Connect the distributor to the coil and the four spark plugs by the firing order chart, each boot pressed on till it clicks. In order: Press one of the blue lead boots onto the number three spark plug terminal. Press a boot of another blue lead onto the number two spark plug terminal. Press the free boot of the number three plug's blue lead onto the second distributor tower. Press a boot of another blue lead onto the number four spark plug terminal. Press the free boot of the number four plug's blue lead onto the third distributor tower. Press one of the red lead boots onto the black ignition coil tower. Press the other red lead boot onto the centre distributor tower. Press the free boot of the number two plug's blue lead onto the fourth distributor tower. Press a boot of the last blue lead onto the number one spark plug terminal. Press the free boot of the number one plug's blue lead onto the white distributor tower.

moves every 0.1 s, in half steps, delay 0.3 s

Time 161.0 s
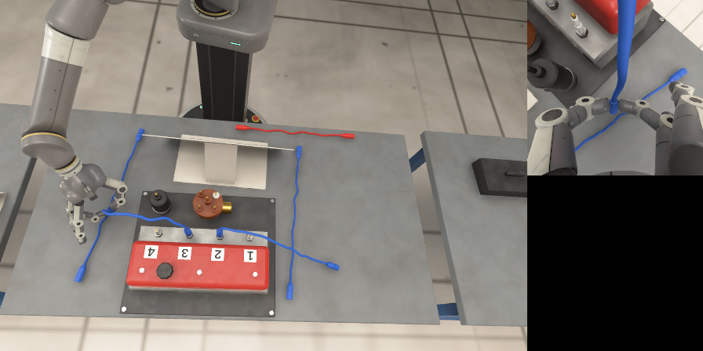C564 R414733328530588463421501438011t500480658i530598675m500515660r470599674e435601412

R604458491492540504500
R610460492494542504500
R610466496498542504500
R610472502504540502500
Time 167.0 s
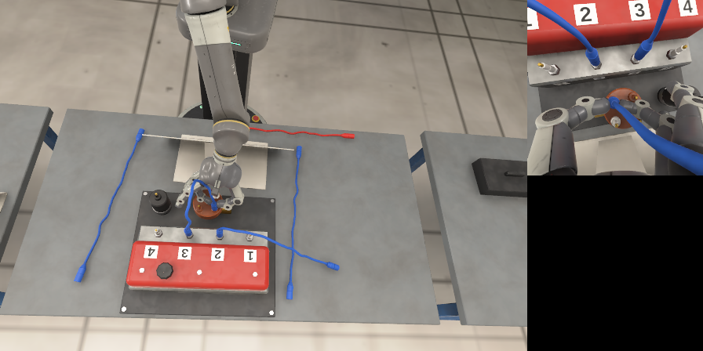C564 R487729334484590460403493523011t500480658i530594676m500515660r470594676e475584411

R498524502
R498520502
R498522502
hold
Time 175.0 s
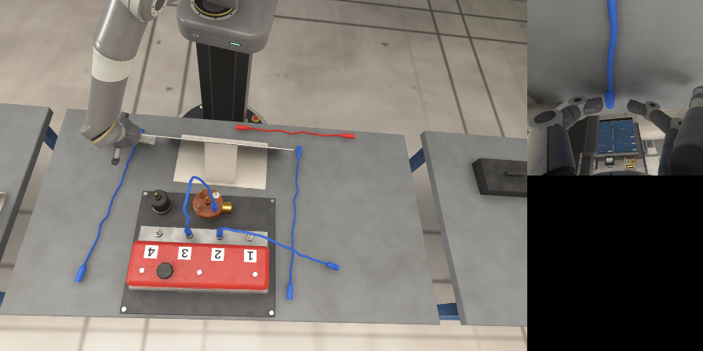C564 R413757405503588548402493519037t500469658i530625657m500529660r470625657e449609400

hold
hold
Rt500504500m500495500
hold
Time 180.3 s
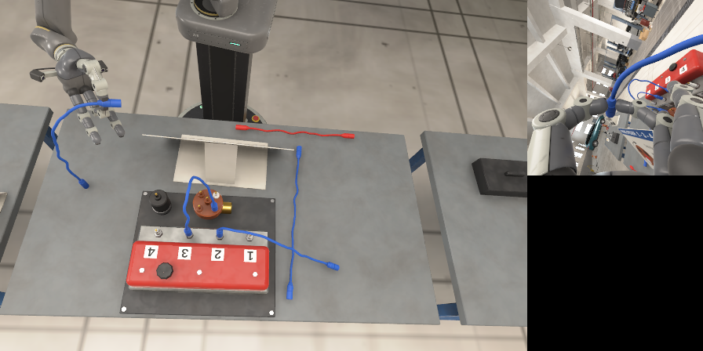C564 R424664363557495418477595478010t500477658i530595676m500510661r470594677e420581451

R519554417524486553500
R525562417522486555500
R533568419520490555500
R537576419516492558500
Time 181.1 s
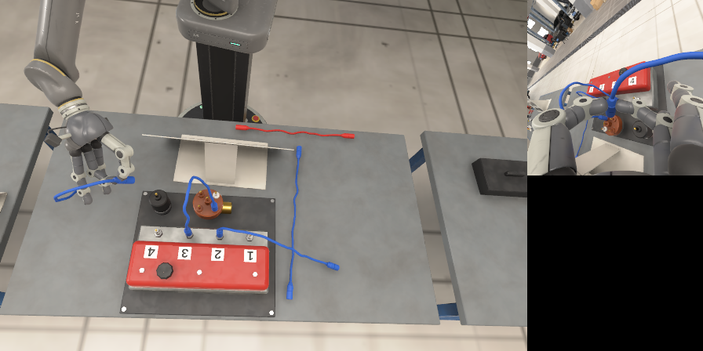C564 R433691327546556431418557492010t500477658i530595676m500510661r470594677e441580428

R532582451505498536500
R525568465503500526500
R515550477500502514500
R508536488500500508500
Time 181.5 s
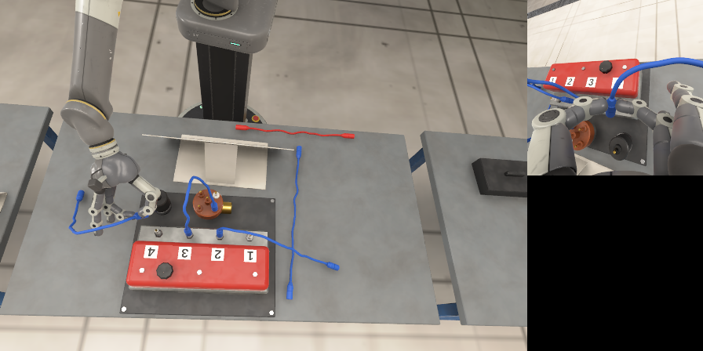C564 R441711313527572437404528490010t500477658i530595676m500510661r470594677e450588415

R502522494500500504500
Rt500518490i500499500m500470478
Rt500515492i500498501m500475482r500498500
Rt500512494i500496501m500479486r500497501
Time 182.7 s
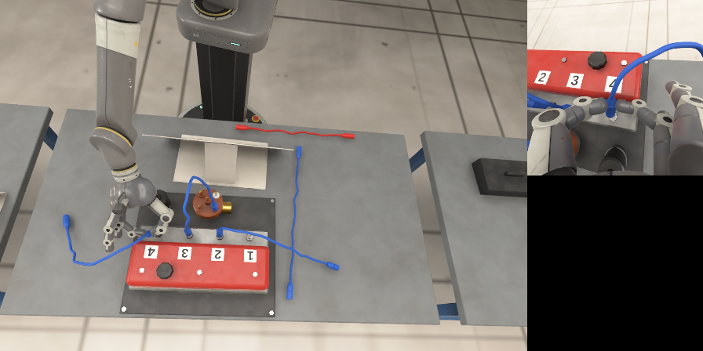C564 R444722308520575437402518491010t500476658i530594677m500510661r470594677e451593410

Rt500510495m500483489
hold
Rt500511495m500482489
Rt500510495m500483489
Rt500511495m500482489
Rt500510495m500483489
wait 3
Rt500511495m500482489
Rt500510495m500483489
Rt500511495m500482489
Rt500510495m500483489
Rt500511495m500482489
Rt500510495m500483489
hold
R500506502
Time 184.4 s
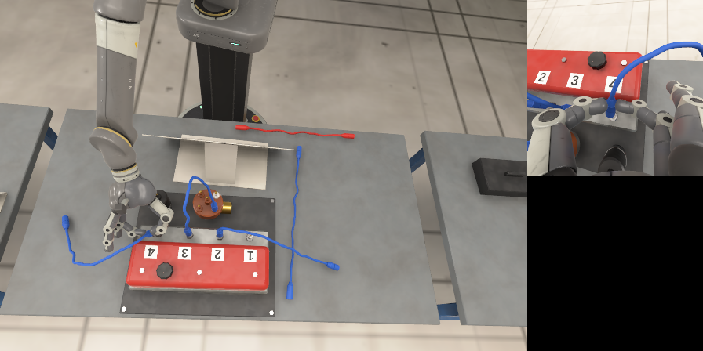C564 R444722308520575437402518491010t500476658i530594676m500510661r470594676e451593410

R502516508
R502520510
R502516508
R504508508498500506500
R504502510498500512500
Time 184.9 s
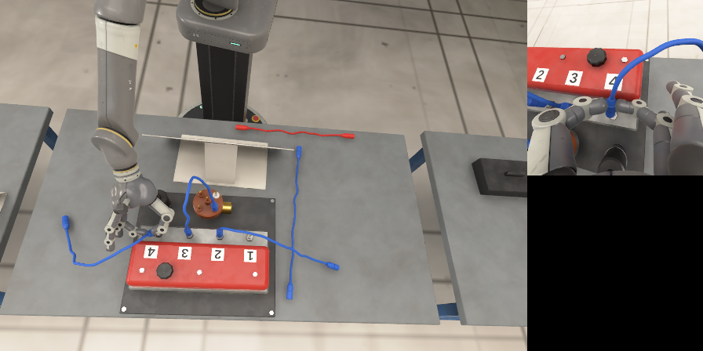C564 R444724309520575437402518491010t500476658i530594676m500510661r470594676e450594410

R506500512499500516500
R506500514499500518500t500512494m500480487
R507502516499500520500t500514493m500477485
R507502518501500520500t500516491m500475482
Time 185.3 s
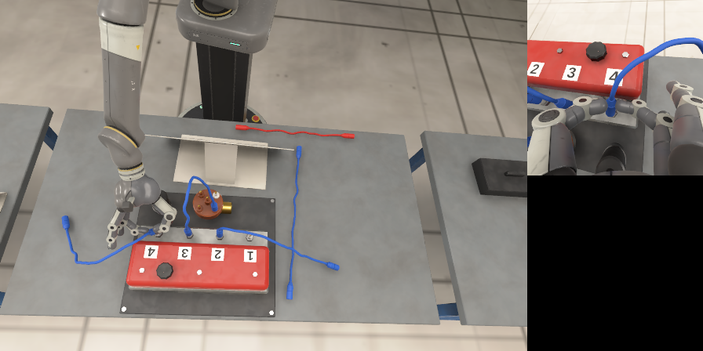C564 R445725311515576436401511490011t500476658i530594676m500510661r470594676e452593410

R505502516500500514500t500518490m500472479e540492497
R502504508t500520489m500470477e516498497
Rt500520488m500469475e506500498
hold
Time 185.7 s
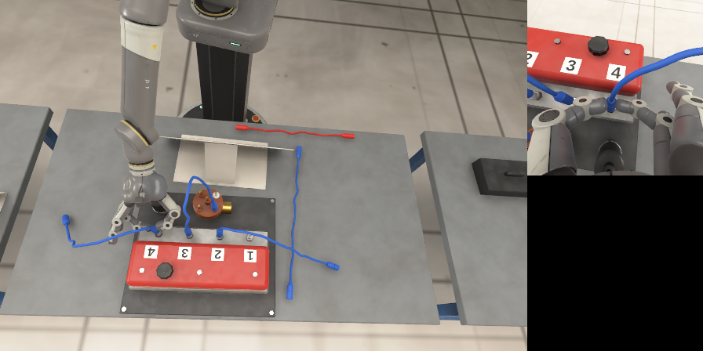C564 R446725313505576435400498490011t500476658i530594676m500510661r470594676e463590409

R500504504502500502500
hold
hold
hold
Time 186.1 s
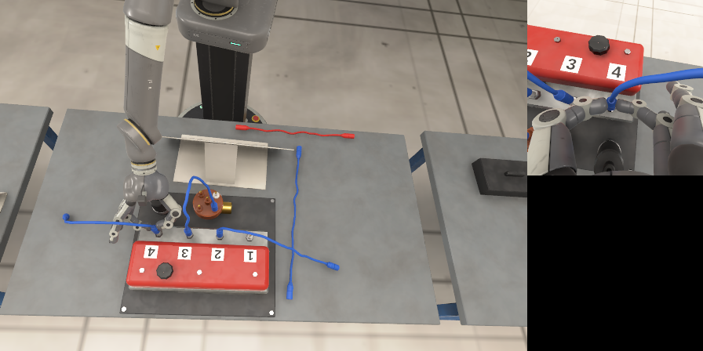C564 R446725314504576435401497490011t500476658i530594676m500510661r470594676e464590408

hold
hold
hold
R498508504
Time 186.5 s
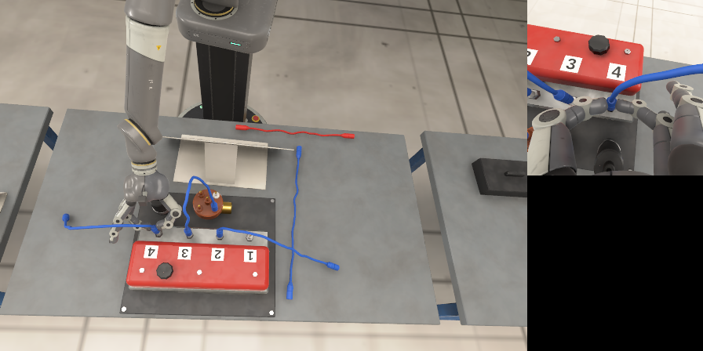C564 R446725314504576435401497490011t500476658i530594676m500510661r470594676e464590408

R498512504
R500516504
R500518504
R498520504
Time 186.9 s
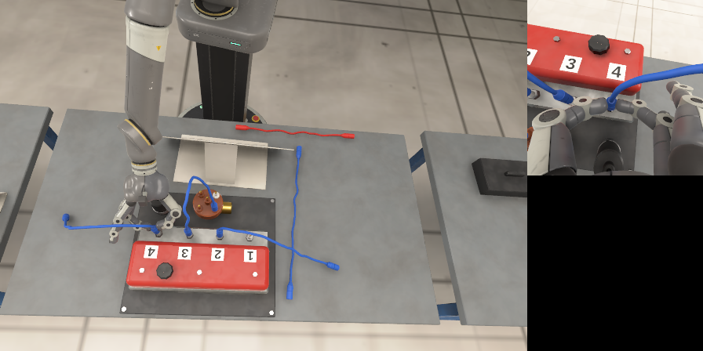C564 R446726314504576435401497490011t500476658i530594676m500510661r470594676e464590408

R498524504
R500526504
R500524504t500521488m500469476
hold
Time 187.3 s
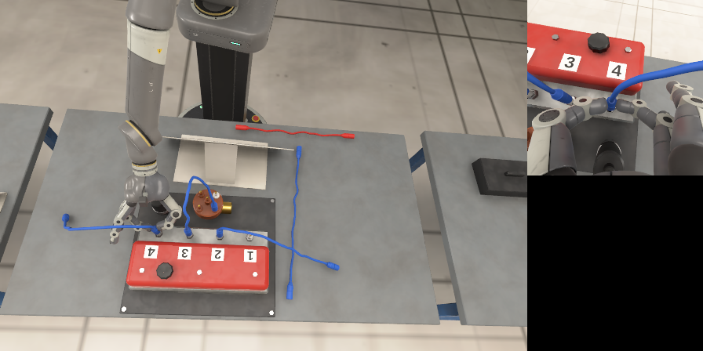C564 R446727314504576435401497490011t500476658i530594676m500510661r470594676e464592407

hold
hold
R498508504
R498496504
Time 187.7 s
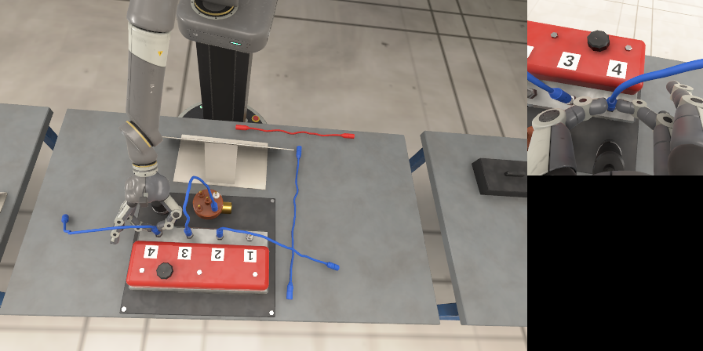C564 R446728314504576435400497490011t500476658i530594676m500511661r470594676e465592406

R500494502
hold
hold
hold
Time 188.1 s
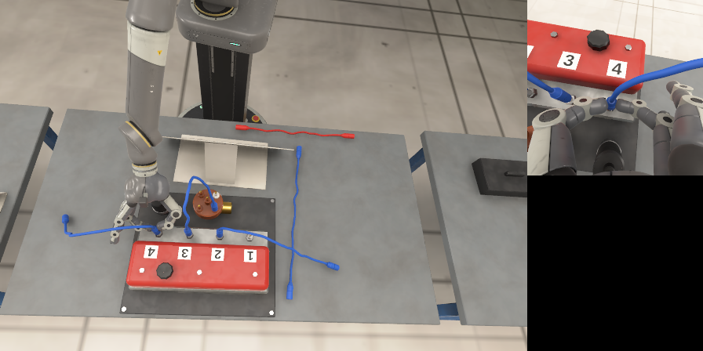C564 R446728314504576436401497490010t500477659i530594676m500510662r470594676e465591407

R498496502t500511494m500483489
Rt500500499m500499500
Rt500498500m500501500
R500496502t500497500m500503500
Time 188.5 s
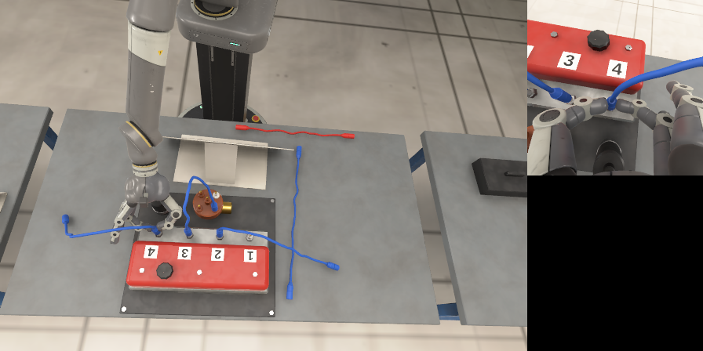C564 R446728314504576436401497490010t500477659i530594676m500510662r470594676e465591407

R500496502t500496500m500504500
R500498504t500493500i500509496m500512499r500509496
R500494506t500489499i500517491m500517498r500516491
R500490508t500493499i500517491r500517491e492490510
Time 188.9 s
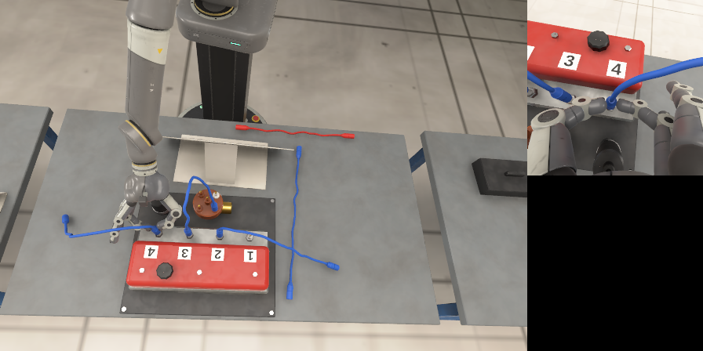C564 R446727314504576436401497490016t500474659i530594676m500513662r470594676e465591408

Rt500499499i500516490m500508499r500516490
R500498502t500502500i500515489r500513491
Ri500512491r500512491
Ri500508493r500509493
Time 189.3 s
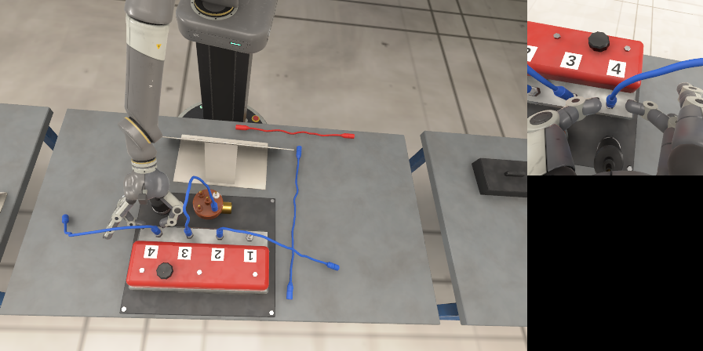C564 R446725315504577436401497490039t500466658i530612667m500529660r470612667e464589409

R500496504
R499476516t500501500i500502498
R495450530500502498500i500504496
R487428544500504496500
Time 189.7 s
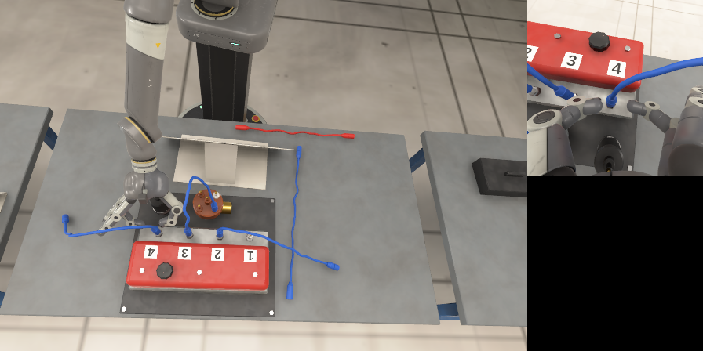C564 R446725316504577436401497490037t500468658i530622660m500529660r470624657e464589409

R480420551502506494500
R460428549502514486500
R439446542503524478500i500503497
R421482525507532472500e435494536
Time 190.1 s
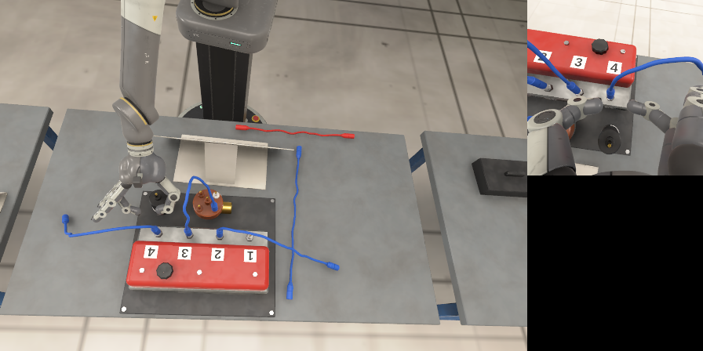C564 R443711324504576436400499493037t500469658i530622660m500529660r470625657e461577422

R408514509507540468500
R406532497509546466500
R412532495511548468500i500503497
R420530497511550472500
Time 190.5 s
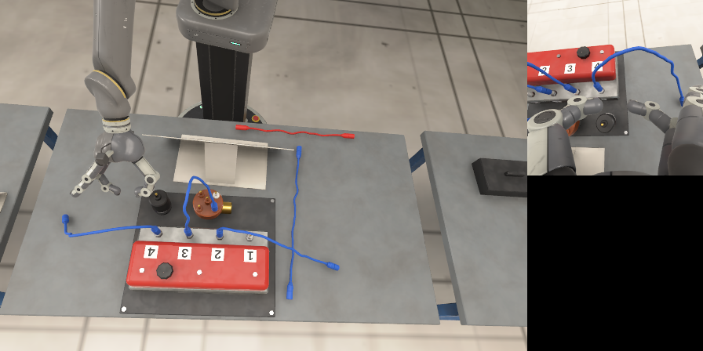C564 R427706330504578437403519518037t500469658i530621660m500529660r470625657e450575430

R428528496509552474500
R436526494509554476500i500503497
R444524494511552478500
R450522494511552478500i500503497
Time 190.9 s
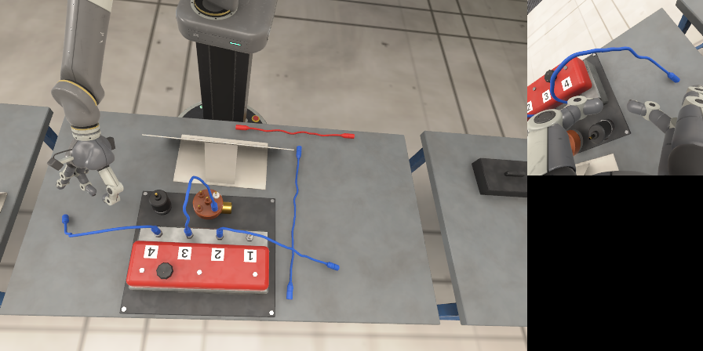C564 R409713330500582443424537553037t500469658i530620661m500529660r470625657e447582423

R454520494509554478500i500503497
R458520495507554478500i500506495
R462518495507552478500
R466518493509552478500
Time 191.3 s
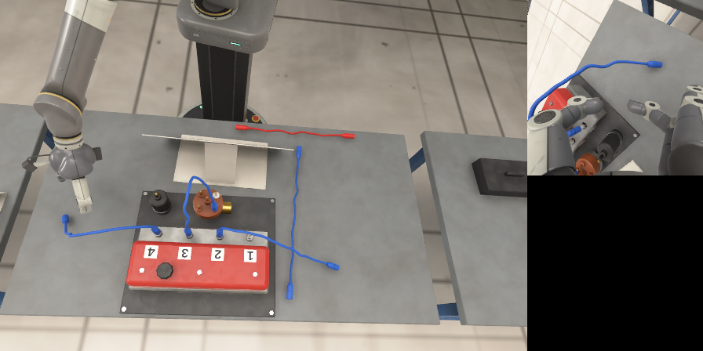C564 R397718329494587451459543581037t500469658i530618663m500529660r470625657e452589412

R470518493509554478500
R470518493509554478500
R470516493507552478500
R472518495507552480500
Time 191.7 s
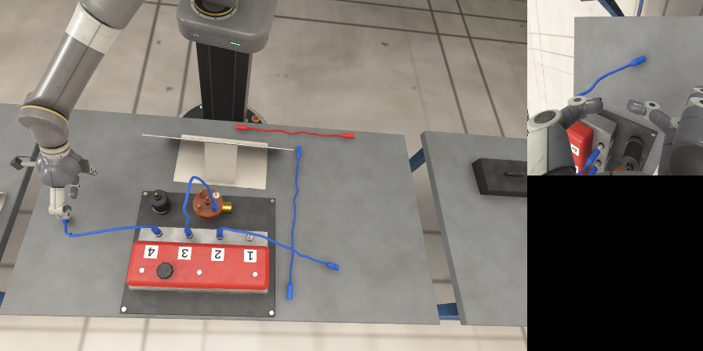C564 R389722328492591460502540591037t500469658i530624658m500529660r470625657e457599403

R474520495507554480500
R476522493507554478500
R474524493507554478500
R472532495507554480500
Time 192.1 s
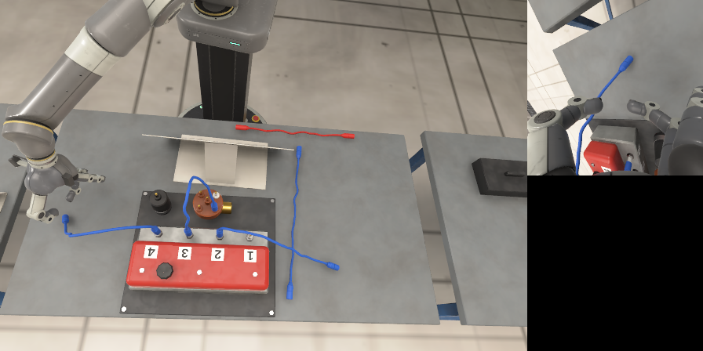C564 R383726327493595469545531584037t500469658i530624657m500529660r470625657e458611396

R476542495505550482500
R482550493503542484500
R486552492502530488500
R492546496502518494500
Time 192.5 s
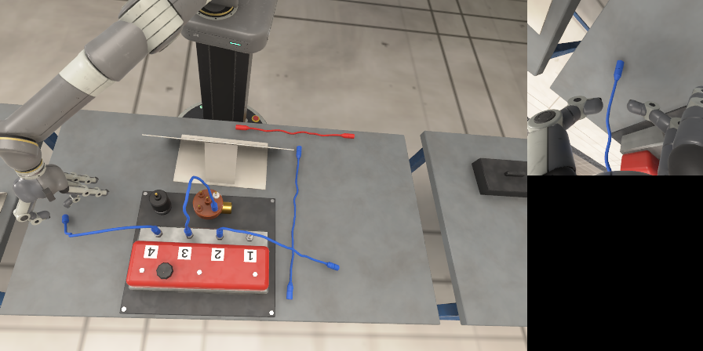C564 R378733325498597476579516559037t500469658i530624657m500529660r470625657e453625393

R496532498
R500514498
R500504500498500500500
hold
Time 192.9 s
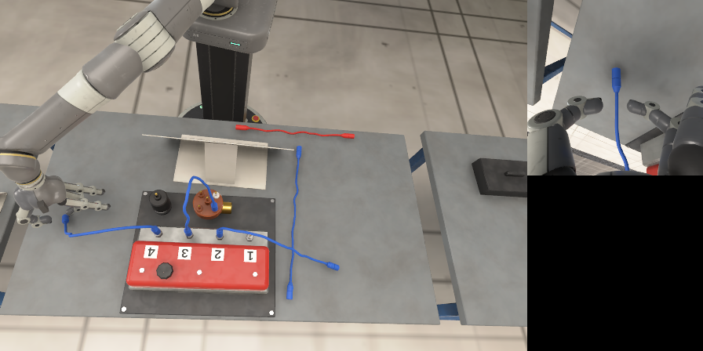C564 R375743324500598478588510546037t500469658i530624657m500529660r470625657e449635392

hold
hold
R500512502506496506500
R498528504512494510500
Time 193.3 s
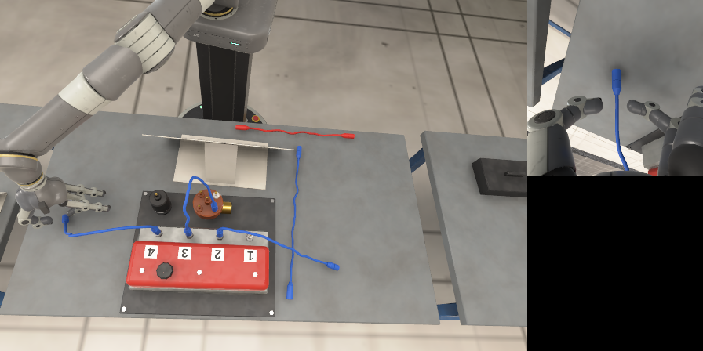C564 R375744324500597477588511546037t500469658i530624657m500529660r470625657e449635392

R500536502514494512500
R498536500512496510500
R500530498508498506500
R500524498
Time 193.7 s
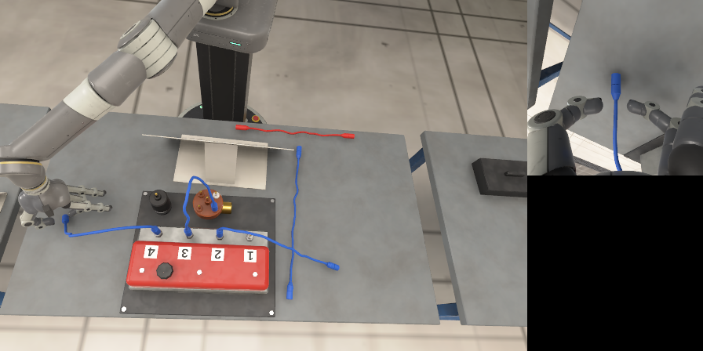C564 R375749325495599484586512550037t500469658i530624657m500529660r470625657e450641391

hold
R500504500
hold
hold
